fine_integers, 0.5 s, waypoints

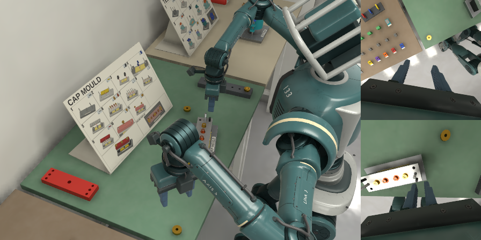R 382 -69 127, 1 0 -100, 25 -97 0, 18. L 285 465 299, 6 -5 -100, -64 -77 0, 54. Base. Camera 60 967 1046, 29 -68 -68, -92 -40 1
38213,-6907,12661,-31171,-3896,-132,1757,28462,46479,29899,29259,-10611,1070,5360,0,0,0

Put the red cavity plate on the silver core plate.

38070,-17893,19267,-31411,-1068,10,1757,42079,43430,26900,29835,-7270,3410,7560,-19,-12,1
